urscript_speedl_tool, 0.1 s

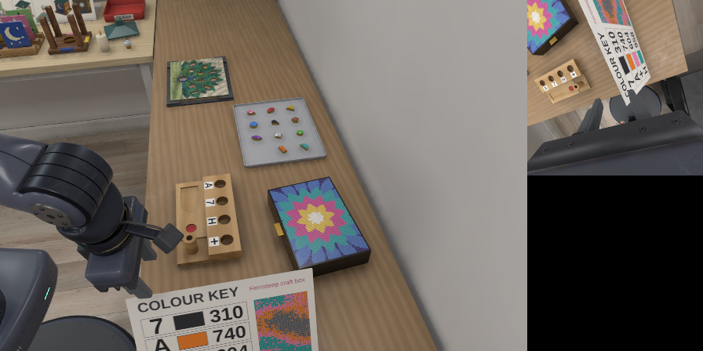R -183 513 319, 10 98 15, 4 14 -99, 48. Base. Camera 758, -2 70 71, 100 2 0

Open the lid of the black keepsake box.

speedl(in_tool([0.027, 0.084, 0.012, 0.05, 0.02, -0.09]), a=5)
rq_move(145)
set_base([0.000, 0.000, 0.00])
